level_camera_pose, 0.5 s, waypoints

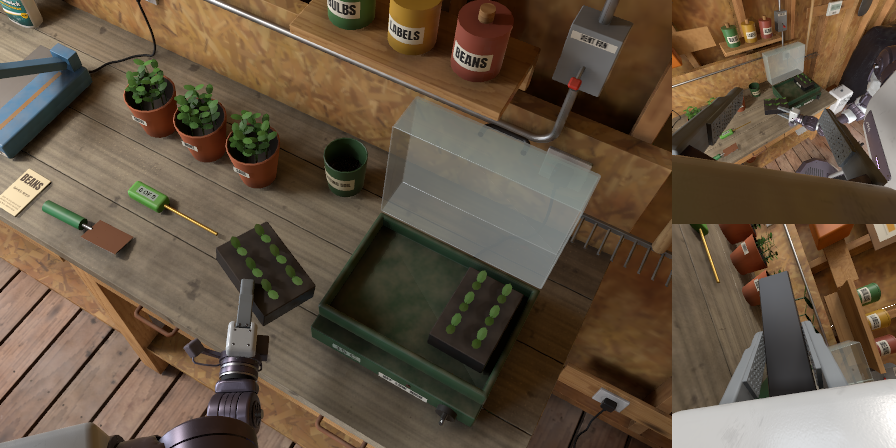R -172 1085 532, 2 1 100, 14 -99 1, 45. L -477 609 332, 83 38 41, 34 25 -91, 104. Camera 1237, -1 85 52, 100 1 0
R457771383502501600514401501045 L381652333583538541534525409104

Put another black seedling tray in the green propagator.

R489761389548508587529404493031
